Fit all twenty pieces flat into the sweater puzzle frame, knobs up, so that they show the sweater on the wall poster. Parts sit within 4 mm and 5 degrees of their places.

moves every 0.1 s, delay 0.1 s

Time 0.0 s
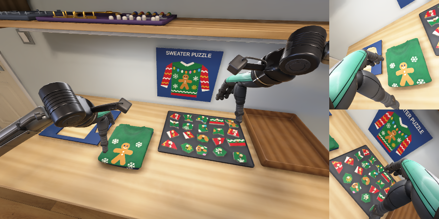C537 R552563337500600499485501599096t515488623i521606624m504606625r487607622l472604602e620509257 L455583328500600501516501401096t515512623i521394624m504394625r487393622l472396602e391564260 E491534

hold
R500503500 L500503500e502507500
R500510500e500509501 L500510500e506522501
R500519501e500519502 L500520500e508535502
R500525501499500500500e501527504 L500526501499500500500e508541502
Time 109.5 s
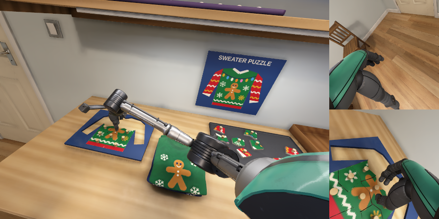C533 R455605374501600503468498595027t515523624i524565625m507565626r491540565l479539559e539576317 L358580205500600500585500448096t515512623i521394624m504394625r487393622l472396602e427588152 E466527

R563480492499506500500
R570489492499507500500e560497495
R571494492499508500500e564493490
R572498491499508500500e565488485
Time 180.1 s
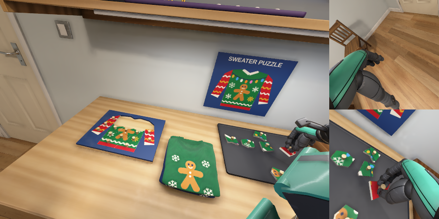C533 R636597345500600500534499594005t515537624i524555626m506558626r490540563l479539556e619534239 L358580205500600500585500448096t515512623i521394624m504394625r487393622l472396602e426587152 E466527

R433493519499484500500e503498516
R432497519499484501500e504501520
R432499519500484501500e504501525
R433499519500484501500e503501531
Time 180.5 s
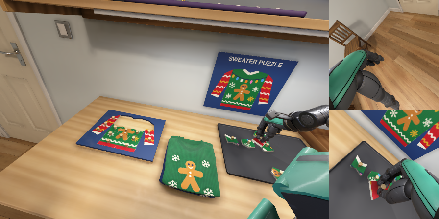C533 R611594352501600500515500599005t515537624i524555626m506558626r490540563l479539556e620533245 L358580205500600500585500448096t515512623i521394624m504394625r487393622l472396602e426588152 E466527

R433500519500484500500e501502537
R433499519500484500500e499503540
R432499519500484501500e497503543
R432500519501484501500e492504548
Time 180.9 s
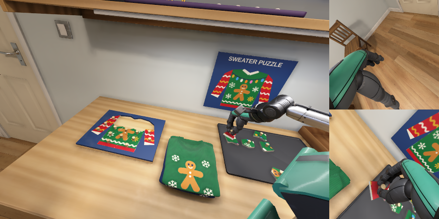C533 R579594361501600499488501599005t515537624i524555626m506558626r490540563l479539556e621534260 L358580205500600500585500448096t515512623i521394624m504394625r487393622l472396602e426587152 E466527

R433499519501484500500e489503549
R433500518500484500500
R433498519500484501500
R432499519500484501500
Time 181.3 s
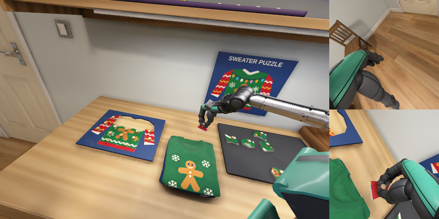C533 R550594370501600499464501593005t515537624i524555626m506558626r490540563l479539556e616535282 L358579205500600500585501448096t515512623i521394624m504394625r487393622l472396602e426588152 E466527

R433500519501484500500
R433501518501484500500
R433502519501484500500
R435505518501485501500e455502542
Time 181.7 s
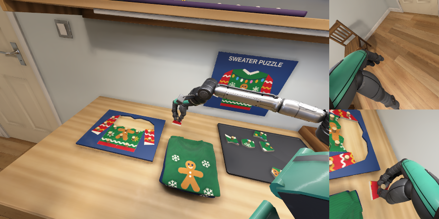C533 R525594377501600499446501584005t515537624i524555626m506558626r490540563l479539556e603537303 L358579205500600500585501448096t515512623i521394624m504394625r487393622l472396602e426587152 E466527

R439509517500486501500
R450514515501488501500
R463520511501491500500
R479520507501495500500
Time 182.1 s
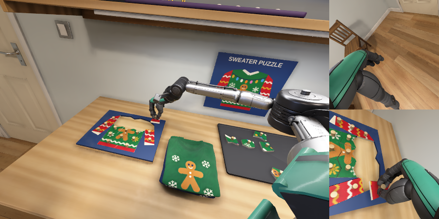C533 R497600385500600499428501570005t515537624i524555626m506558626r490540563l479539556e584539319 L358580205500600500585500448096t515512623i521394624m504394625r487393622l472396602e427588152 E466527

R492518503
R500511501
hold
R501500501
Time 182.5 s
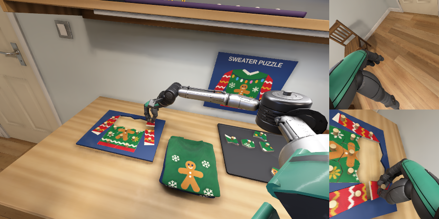C533 R493606386501600500426501567005t515537624i524555626m506558626r490540563l479539556e578541322 L358580205500600500585500448096t515512623i521394624m504394625r487393622l472396602e426588152 E466527

hold
R500501500501500501500
R499504500502498503500
R499508500503496504500
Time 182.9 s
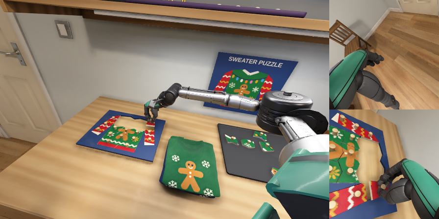C533 R493607386499600501426499567005t515537624i524555626m506558626r490540563l479539556e579541322 L358580205500600500585500448096t515512623i521394624m504394625r487393622l472396602e426588152 E466527

R499509500503496503500
R499508500
R500506500
R500505499
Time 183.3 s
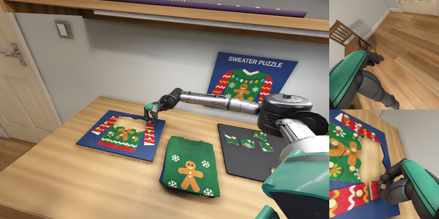C533 R493610386496600504423494564005t515537624i524555626m506558626r490540563l479539556e579543321 L358580205500600500585500448096t515512623i521394624m504394625r487393622l472396602e426588152 E466527

R500504500
R500504500
R500504500
R501504500
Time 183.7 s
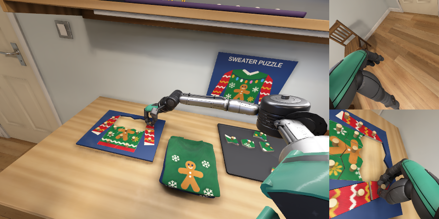C533 R493612386496600504423494564005t515537624i524555626m506558626r490540563l479539556e579544322 L358580205500600500585500448096t515512623i521394624m504394625r487393622l472396602e426588152 E466527

R501503499
R502502499
hold
hold
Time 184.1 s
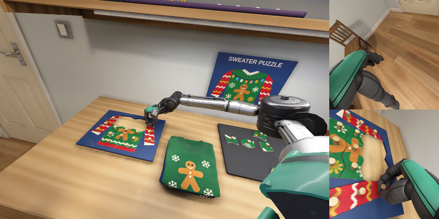C533 R493613386496600504423494564005t515537624i524555626m506558626r490540563l479539556e579544321 L358580205500600500585500448096t515512623i521394624m504394625r487393622l472396602e426588152 E466527

hold
Rt500502499
Rt500499500i500499500m500499500
Ri500501500m500501500
Rt500498500i500502500m500502500
Rt500498500i500503500m500503500
Rt500497500i500504500m500503500
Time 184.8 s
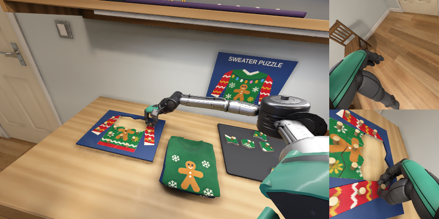C533 R493613386496600504423494564008t515535624i524557626m506559626r490540563l479539556e579544321 L358580205500600500585500448096t515512623i521394624m504394625r487393622l472396602e426588152 E466527

Rt500492500i500509500m500506500r500500501l500500501
Rt500493500r500500502l500500502
Ri500505499
Rt500497500r500500502l500500502
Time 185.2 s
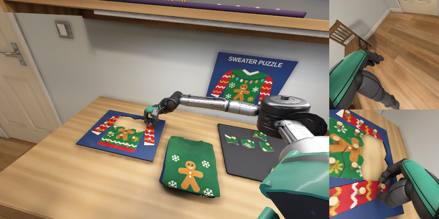C533 R493613386496600504423494564022t515529624i524565626m506565626r490540564l479539558e579544321 L358580205500600500585500448096t515512623i521394624m504394625r487393622l472396602e426588152 E466527

R500494500r500500502
R501484500t500498500
R508473499t500501500
R519465497500501500500
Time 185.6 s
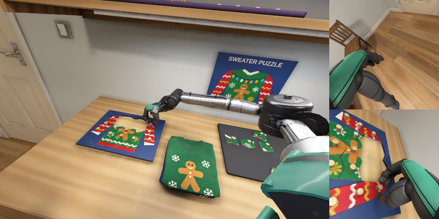C533 R494609386496600504423495564024t515527624i524565625m506566626r490540566l479539559e580543321 L358580205500600500585500448096t515512623i521394624m504394625r487393622l472396602e426588151 E466527

R535466495
R551474493499501500500
R561483492498502499500
R565490491
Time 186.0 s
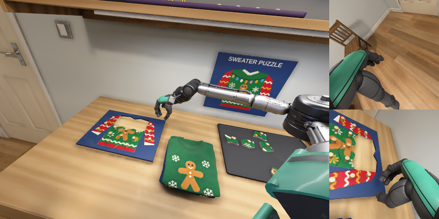C533 R510597384496600504425495565023t515528624i524565625m506566626r490540566l479539559e592539314 L358580205500600500585500448096t515512623i521394624m504394625r487393622l472396602e426588152 E466527

R566495491499502499500
R566499491499502499500
R565500491499502499500e527495464
R566500491e524500464
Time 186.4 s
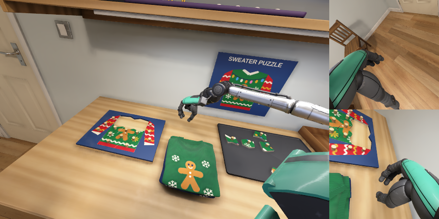C533 R538594380497600503427496568023t515528624i524565625m506566626r490540566l479539559e607536299 L358580205500600500585500448096t515512623i521394624m504394625r487393622l472396602e426588152 E466527

R566500491499502500500e519499465
R566500491498502500500e515498469
R566502491498502499500e512499471
R565500491499502499500e510502473
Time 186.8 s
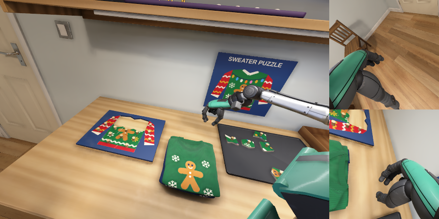C533 R566595375498600502428497570023t515528624i524565625m506566626r490540566l479539559e615535284 L358580205500600500585500448096t515512623i521394624m504394625r487393622l472396602e426588152 E466527

R565502491499502499500
R565503491499502499500
R563507491
R560510492499502499500
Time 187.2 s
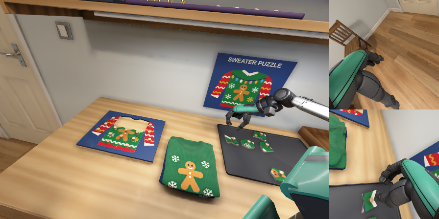C533 R594596371499600501430498572023t515528624i524565625m506566626r490540566l479539559e618537274 L358580205500600500585500448096t515512623i521394624m504394625r487393622l472396602e427588152 E466527

R551515494
R540519495500501499500
R525520497
R513519499
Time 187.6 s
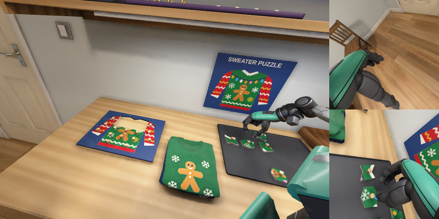C533 R614603368499600501432499573023t515528624i524565625m506566626r490540566l479539559e619539273 L358580205500600500585500448096t515512623i521394624m504394625r487393622l472396602e426588152 E466527

R504513500
R501506500
hold
hold
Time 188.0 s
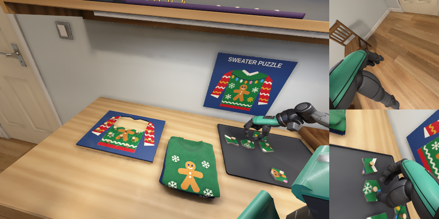C533 R616608368499600500432499573023t515528624i524565625m506566626r490540566l479539559e618540274 L358580205500600500585500448096t515512623i521394624m504394625r487393622l472396602e427588152 E466527

R499508499
R499515497499501499500
R500516498
R500513499500500500500t500502500i500499500m500496499
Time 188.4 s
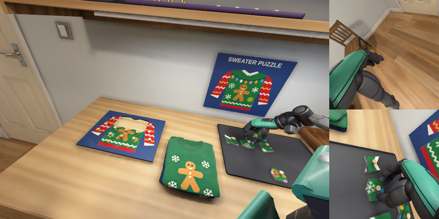C533 R616612367500600500432500574023t515528624i524565625m506566626r490540566l479539559e618540274 L358580205500600500585500448096t515512623i521394624m504394625r487393622l472396602e427588152 E466527

R500509500t500501500i500501500m500498499
R500505500t500503499i500499500m500498499r500500498l500500499
R500502500t500503500i500497500m500496500r499500500l500500501
Rt500503500r500500501
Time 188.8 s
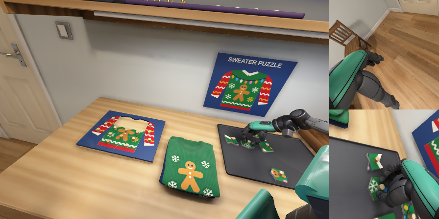C533 R616615367500600500432500573019t515530624i524565625m506563625r490540565l478539559e618541275 L358580205500600500585500448096t515512623i521394624m504394625r487393622l472396602e427588152 E466527

Ri500496501r500500501
Rt500503500i500496500m500496500
Rt500503500i500495500m500496500
Rt500503500i500494499m500495500
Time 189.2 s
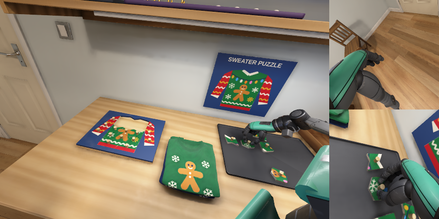C533 R616615367500600500432500573011t515533624i524560625m506558625r490540566l478539560e618541275 L358580205500600500585500448096t515512623i521394624m504394625r487393622l472396602e427588152 E466527

Rt500503500i500495500m500495500
Rt500499500i500495500m500498500
Rt500503499i499500500r500500499l501500499
R500498500m500500499r500500498l501500498
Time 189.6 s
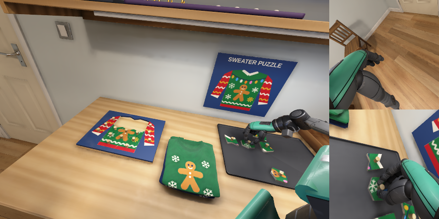C533 R616615367500600500432500573007t515533624i524555626m506555626r490540566l478539560e618541275 L358580205500600500585500448096t515512623i521394624m504394625r487393622l472396602e427588152 E466527

R500487500t500506499i499499499m500498499r500500497l501500497
R498474500r500500497
R486465501l500500498
R470462503t500503499r500501498e502493493
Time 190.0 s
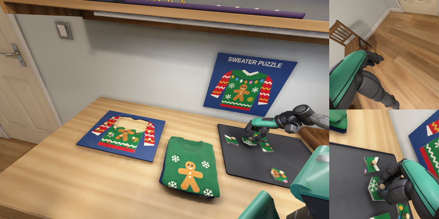C533 R615608367500600500432500574006t515535624i524557625m506555625r490540563l479539557e618540273 L358580205500600500585500448096t515512623i521394624m504394625r487393622l472396602e426588152 E466527

R452468506l500501499
R439477508500499500500
R432487509
R431493509
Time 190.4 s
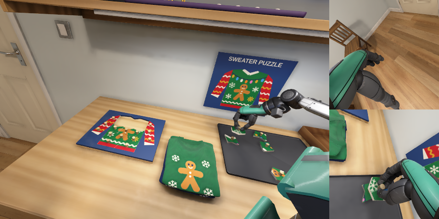C533 R593595370500600500432500573006t515535624i524556625m506555625r490541562l479540556e619536272 L358580205500600500585501448096t515512623i521394624m504394625r487393622l472396602e426588152 E466527

R431497508
R431498508
R430499509
R430499509500499501500
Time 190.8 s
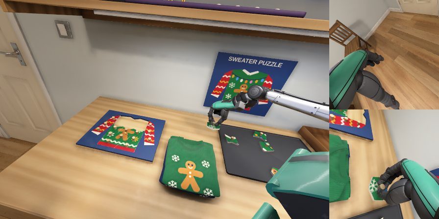C533 R564594374501600500431501573006t515535624i524556625m506555625r490541562l479540556e616534281 L358580205500600500585501448096t515512623i521394624m504394625r487393622l472396602e426588152 E466527

R431500508
R431500508
R430499508501500500500
R431498508
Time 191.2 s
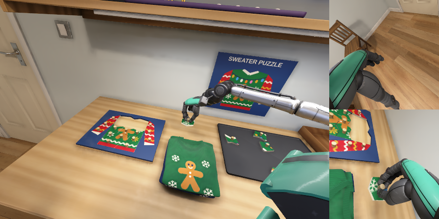C533 R534595378500600499431501572006t515535624i524556625m506555625r490541562l479540556e608535297 L358580205500600500585500448096t515512623i521394624m504394625r487393622l472396602e426588152 E466527

R431499508e462506539
R431499509500499500500e456504538
R431498509e452503535
R431500508
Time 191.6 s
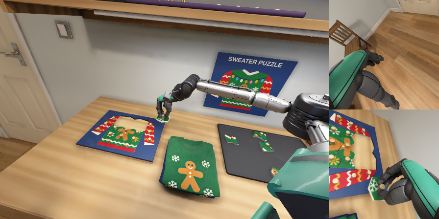C533 R504594382501600499430501571006t515535624i524556625m506555625r490541562l479540556e592538314 L358580205500600500585501448096t515512623i521394624m504394625r487393622l472396602e426588152 E466527

R431501508
R432503509
R434506509
R438510508501499501500
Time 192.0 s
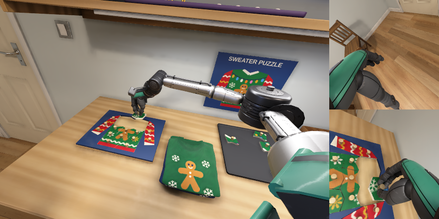C533 R475595386501600499430501571006t515535624i524556625m506555625r490541562l479540556e568541326 L358580205500600500585500448096t515512623i521394624m504394625r487393622l472396602e426588152 E466527

R449515506e450505504
R462520505
R479520504
R492519503
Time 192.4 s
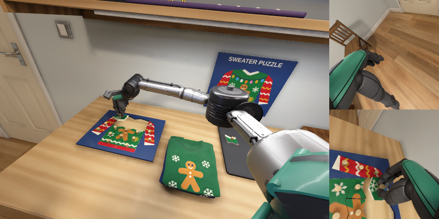C533 R454603388500600499429501571006t515535624i524556625m506555625r490541562l479540556e545543329 L358580205500600500585500448096t515512623i521394624m504394625r487393622l472396602e427588152 E466527

R499511502
hold
hold
hold
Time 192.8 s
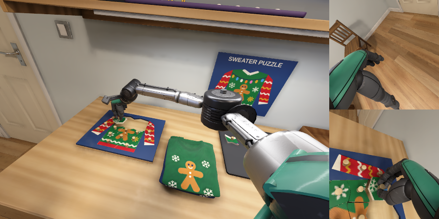C533 R453607389500600500429500571006t515535624i524556625m506555625r490541562l479540556e542546328 L358580205500600500585500448096t515512623i521394624m504394625r487393622l472396602e426588152 E466527

hold
Re500507499
Re500516498
Re500521496
Re498521496
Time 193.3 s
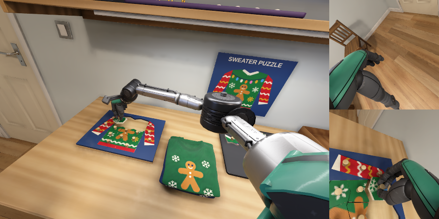C533 R453606389500600500429500571006t515535624i524556625m506555625r490541562l479540556e542549328 L358580205500600500585500448096t515512623i521394624m504394625r487393622l472396602e426588152 E466527

Re497520495
Re496520494
Re495520493
R500500500e493520492
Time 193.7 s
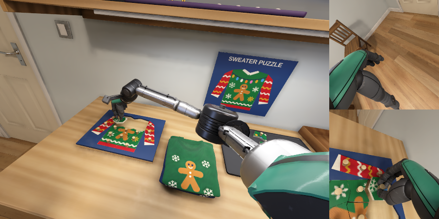C533 R454606389500600500429500571006t515535624i524556625m506555625r490541562l479540556e541558326 L358580205500600500585500448096t515512623i521394624m504394625r487393622l472396602e426588152 E466527

Re492520491
Re491519491
R501500500e491516491
Re494510494
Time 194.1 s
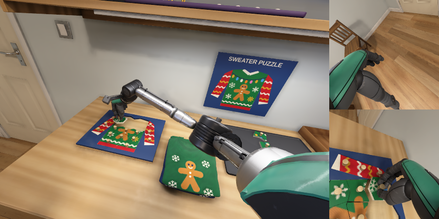C533 R453606389500600500429500571006t515535624i524556625m506555625r490541562l479540556e538566322 L358580205500600500585500448096t515512623i521394624m504394625r487393622l472396602e426588152 E466527

R500500500
hold
hold
R500504500503498502500
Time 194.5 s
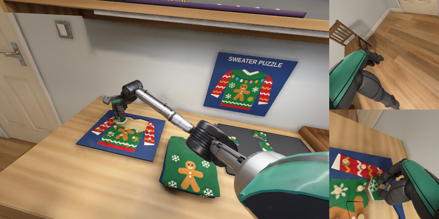C533 R454607389500600500429500571006t515535624i524556625m506555625r490541562l479540556e536569320 L358580205500600500585500448096t515512623i521394624m504394625r487393622l472396602e426588152 E466527

R500508500505495503500
R501509500
R501507500501498501500
R500506500
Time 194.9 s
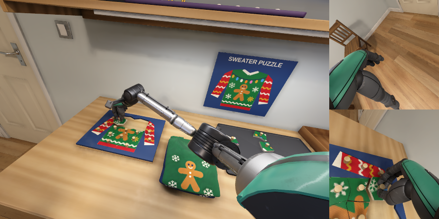C533 R453609389497600504426495567006t515535624i524556625m506555625r490541562l479540556e538571320 L358580205500600500585500448096t515512623i521394624m504394625r487393622l472396602e426588152 E466527

R500504500
R500504500
R501504500
R500504499
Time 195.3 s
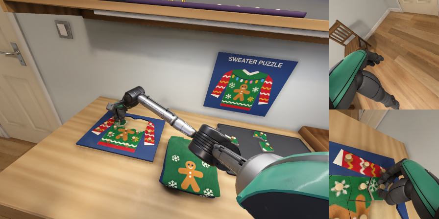C533 R453612389497600505426495567006t515535624i524556625m506555625r490541562l479540556e539572319 L358580205500600500585500448096t515512623i521394624m504394625r487393622l472396602e426588152 E466527

R500504499
R499503498
R498502498
hold
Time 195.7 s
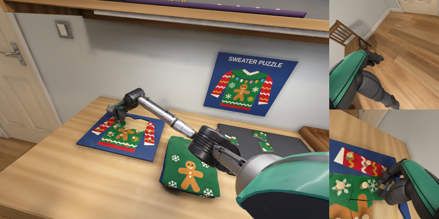C533 R453613389497600505426495567006t515535624i524556625m506555625r490541562l479540556e539572319 L358580205500600500585500448096t515512623i521394624m504394625r487393622l472396602e426588152 E466527

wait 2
Rt500502500i500499500m500499500
Rt500499500i500500501m500499500
Ri500501500m500501500
Rt500498500i500502500m500502500
Rt500498500i500503499m500503500
Rt500497500i500504500m500504500
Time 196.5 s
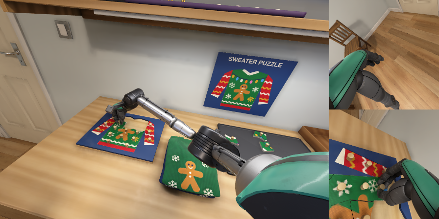C533 R453613389497600505426495567007t515534624i524557626m506555626r490541562l479540556e538572319 L358580205500600500585500448096t515512623i521394624m504394625r487393622l472396602e426588152 E466527

Rt500492500i500507500m500509500r500500502l500500501
Rt500491500l500500502
Rt500491500
Rr500500502l500500502
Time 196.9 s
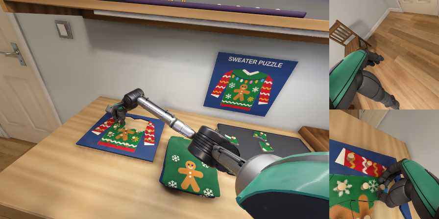C533 R453613389497600505426495567020t515528624i524564626m506563626r490541563l479540557e538572319 L358580205500600500585500448096t515512623i521394624m504394625r487393622l472396602e426588152 E466527

hold
Rl500499501e497506496
Rt500499501r500499501e495509494
R500497499t500501501r500499501e495508494
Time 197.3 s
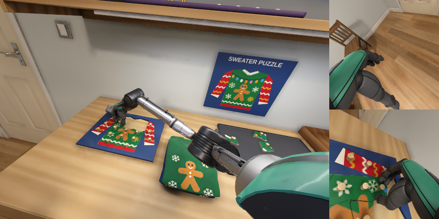C533 R453613389497600505426495567027t515523624i524565626m506565626r490541565l478540559e538573318 L358580205500600500585500448096t515512623i521394624m504394625r487393622l472396602e426588152 E466527

R501487500t500502501l501500501
R505476499500501500500t500503500
R516466495500504501500t500504500
R530465490500507501500
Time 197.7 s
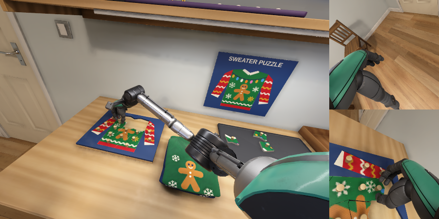C533 R453610388497600505426495567026t515525625i524565626m506565626r490540566l479539559e537574317 L358580205500600500585500448096t515512623i521394624m504394625r487393622l472396602e426588151 E466527

R546471486499509500500
R557480482498512500500
R563489480498513500500
R565494479498513500500
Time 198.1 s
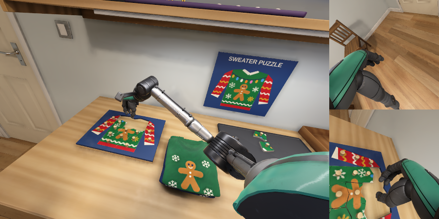C533 R471596382496600505436494576023t515528625i524565626m506565626r490540566l479539560e554577316 L358580205500600500585500448096t515512623i521394624m504394625r487393622l472396602e426588152 E466527

R565498479498513500500
R565500479498514499500
R565501480498514499500
R565501479498513500500
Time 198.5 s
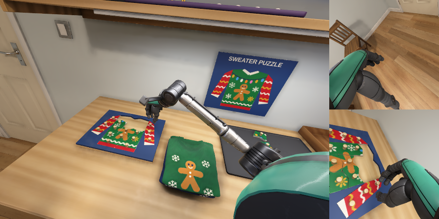C533 R498594373497600504452494588023t515528625i524565626m506565626r490540566l479539560e580577308 L358580205500600500585500448096t515512623i521394624m504394625r487393622l472396602e426588152 E466527

R563500479498513500500e546491462
R561500479498513499500e531505457
R563501480498513499500e521516451
R565501479498514499500
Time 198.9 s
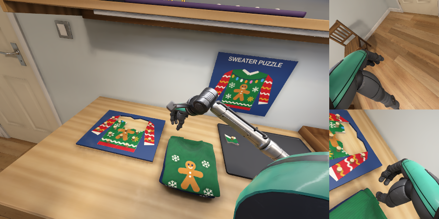C533 R524594364497600504469495595023t515528625i524565626m506565626r490540566l479539560e599574291 L358580205500600500585500448096t515512623i521394624m504394625r487393622l472396602e426588152 E466527

R566502479498514499500
R566501479498514498500
R566501478498514498500
R565501478499514499500
